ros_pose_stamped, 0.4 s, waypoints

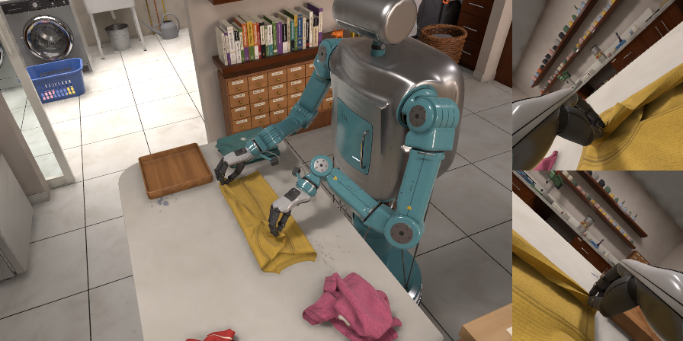R 536 -157 31, 48 0 -88, 88 0 48, 0, tips 16 42 122, 21 57 125, 4 56 124. L 468 141 45, 36 13 -92, -87 -31 -39, 0, tips 9 -44 122, 18 -52 124, 5 -57 127. Base. Camera 758 908 899, -24 -76 -61, -93 35 -7
right_pose: {position: {x: 0.5361, y: -0.1570, z: 0.0306}, orientation: {x: 0.687, y: 0.684, z: 0.176, w: 0.172}}
right_gripper: {position: 0.0000}
right_thumb: {thumb_x: 0.0164, thumb_y: 0.0425, thumb_z: 0.1225}
right_index: {index_x: 0.0213, index_y: 0.0569, index_z: 0.1251}
right_middle: {middle_x: 0.0040, middle_y: 0.0563, middle_z: 0.1241}
left_pose: {position: {x: 0.4681, y: 0.1406, z: 0.0445}, orientation: {x: -0.803, y: 0.563, z: -0.113, w: 0.161}}
left_gripper: {position: 0.0000}
left_thumb: {thumb_x: 0.0089, thumb_y: -0.0443, thumb_z: 0.1222}
left_index: {index_x: 0.0177, index_y: -0.0524, index_z: 0.1239}
left_middle: {middle_x: 0.0047, middle_y: -0.0566, middle_z: 0.1267}
base: {forward: 0.0000, left: 0.0000, turn_left: 0.000}

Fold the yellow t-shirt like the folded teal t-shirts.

right_pose: {position: {x: 0.5359, y: -0.1564, z: 0.0312}, orientation: {x: 0.693, y: 0.691, z: 0.146, w: 0.143}}
right_gripper: {position: 0.0200}
right_thumb: {thumb_x: 0.0154, thumb_y: 0.0270, thumb_z: 0.1239}
right_index: {index_x: 0.0215, index_y: 0.0676, index_z: 0.1254}
right_middle: {middle_x: 0.0038, middle_y: 0.0679, middle_z: 0.1252}
left_pose: {position: {x: 0.4681, y: 0.1408, z: 0.0447}, orientation: {x: -0.803, y: 0.573, z: -0.097, w: 0.133}}
left_gripper: {position: 0.0199}
left_thumb: {thumb_x: 0.0149, thumb_y: -0.0270, thumb_z: 0.1237}
left_index: {index_x: 0.0207, index_y: -0.0677, index_z: 0.1254}
left_middle: {middle_x: 0.0045, middle_y: -0.0678, middle_z: 0.1250}
base: {forward: -0.0001, left: 0.0000, turn_left: 0.000}
